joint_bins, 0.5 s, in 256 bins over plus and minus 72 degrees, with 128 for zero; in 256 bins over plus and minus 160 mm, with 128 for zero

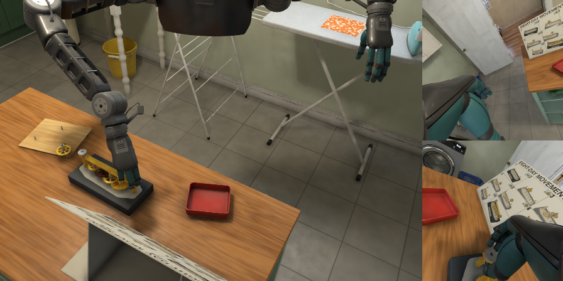R joints 96 45 -121 97 -119 33 -132, 601 -183 103, 0 0 -100, 92 40 0, 31, tips 15 24 124, 24 70 126, 6 70 125, -10 40 63. L joints 56 121 -44 127 103 -56 17, 381 467 377, 0 0 -100, -100 0 0, 96, tips 15 12 123, 21 -106 124, 4 -106 125, -13 -107 122. Torso joints 495. Base. Camera 1291 45 906, -73 0 -68, -3 100 3

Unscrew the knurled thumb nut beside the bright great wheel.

121 111 139 127 111 193 221 83 128 128 128 128 128 128 128 128 128 128 128 129 128 128 129 128 129 127 128 255 128 128 128 128 128 128 128 128 128 128 128 128 125 128 128 128
